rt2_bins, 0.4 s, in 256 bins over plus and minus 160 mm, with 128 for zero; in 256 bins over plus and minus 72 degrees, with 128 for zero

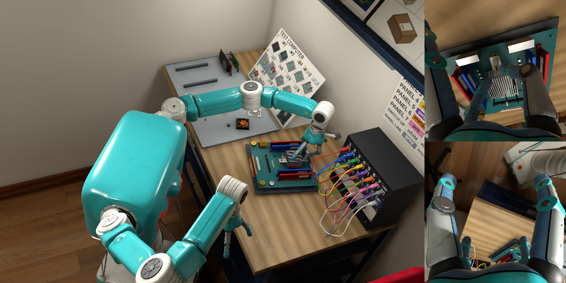R 367 -176 242, 0 -1 -100, -24 97 -1, 126, tips 0 -73 123, 72 0 123, 0 72 123, -72 0 123. L 608 363 106, -2 -1 -100, 76 -66 -1, 20, tips 0 17 123, 96 0 109, 0 -16 123, -96 0 109. Base. Camera 418 -807 1326, -12 67 -73, 97 24 5

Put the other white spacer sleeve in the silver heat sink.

0 128 128 128 128 128 128 0 128 128 128 128 128 128 128 128 128 128 128 128 108 142 164 128 128 126 207 128 128 128 128 128 127 128 128 128 128 128 128 128 128 128
